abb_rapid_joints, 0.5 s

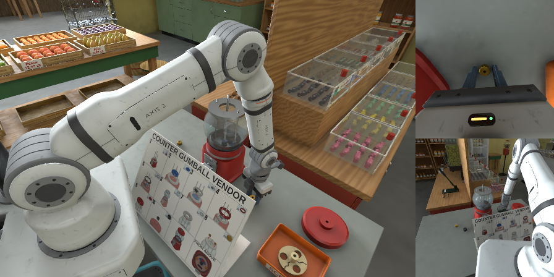R joints -4 63 100 1 18 -1, 579 41 15, 0 0 -100, 8 -100 0, 35. Torso joints 599. Base. Camera 191 -361 722, 34 70 -63, 91 -42 2
MoveAbsJ [-4.4,62.7,99.7,0.7,17.8,-0.6], vmax, fine, tool0;
g_MoveTo 35.3;
Set_torso [599.2];
Set_base [0.0,0.0,0.0];

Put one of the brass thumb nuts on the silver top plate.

MoveAbsJ [-4.4,62.6,99.7,0.7,18.0,-0.6], vmax, fine, tool0;
g_MoveTo 0.3;
Set_base [0.1,0.0,0.0];
